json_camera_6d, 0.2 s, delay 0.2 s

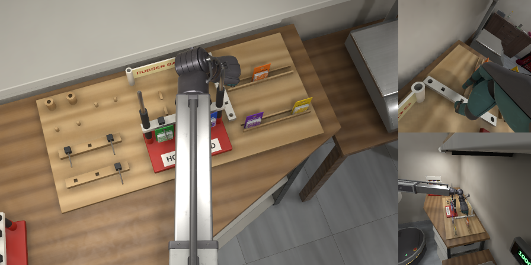R 56 -160 1420, -15 23 96, 94 -27 21, 16, tips 15 23 122, 15 72 123, 6 36 87, -9 32 79, -18 32 70. Camera 1324, 1 -37 -93
{"arm": {"position": [0.056, -0.160, 1.420], "rotation": [-0.310, -0.935, 0.174, 0.939, -0.273, 0.209], "gripper": 0.016, "thumb": [0.015, 0.023, 0.122], "index": [0.015, 0.072, 0.123], "middle": [0.006, 0.036, 0.087], "ring": [-0.009, 0.032, 0.079], "little": [-0.018, 0.032, 0.070]}}

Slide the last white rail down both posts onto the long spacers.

{"arm": {"position": [0.056, -0.157, 1.426], "rotation": [-0.314, -0.933, 0.176, 0.938, -0.277, 0.207], "gripper": 0.016, "thumb": [0.015, 0.023, 0.122], "index": [0.015, 0.072, 0.123], "middle": [0.006, 0.036, 0.087], "ring": [-0.009, 0.032, 0.078], "little": [-0.018, 0.033, 0.070]}}
